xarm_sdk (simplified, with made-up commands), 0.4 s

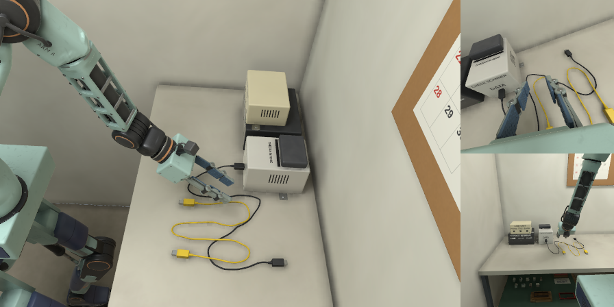R 552 91 954, 77 -8 -63, -11 -99 0, 44. Base. Camera 515 -447 1720, 5 65 -76, 100 0 7
arm.set_servo_cartesian([552.3, 91.0, 954.0, -179.7, -50.9, -6.3])
arm.set_gripper_position(270)
base.move(0.0, 0.0, 0.0)

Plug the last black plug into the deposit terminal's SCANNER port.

arm.set_servo_cartesian([585.4, 2.4, 944.3, -179.5, -50.8, -11.0])
base.move(-0.1, 0.0, 0.0)
